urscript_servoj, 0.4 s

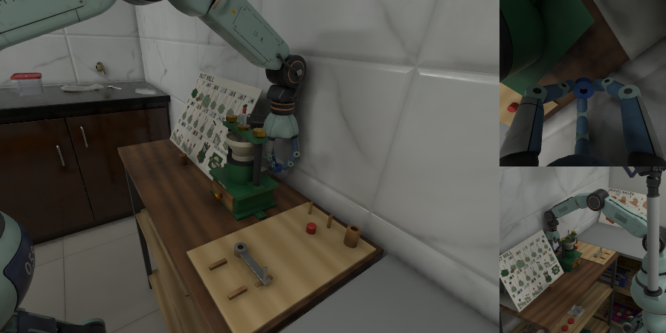R joints 0 53 62 0 56 -17, 630 2 76, 1 0 -100, 95 30 1, 27, tips 0 -21 146, 20 12 146, -18 9 146. Torso joints 271. Base. Camera 196 -485 394, 51 73 -45, 83 -55 4
servoj([-0.0035, 0.9194, 1.0900, -0.0006, 0.9837, -0.3002])
rq_move(206)
set_thumb([0.000, -0.021, 0.146])
set_index([0.020, 0.012, 0.146])
set_middle([-0.018, 0.009, 0.146])
set_torso([0.271])
set_base([0.000, 0.000, 0.0000])

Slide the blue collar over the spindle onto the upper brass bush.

servoj([-0.0004, 0.7489, 1.1355, -0.0008, 1.1137, -0.2699])
rq_move(233)
set_thumb([0.000, -0.007, 0.140])
set_index([0.003, 0.000, 0.137])
set_middle([-0.001, 0.000, 0.136])
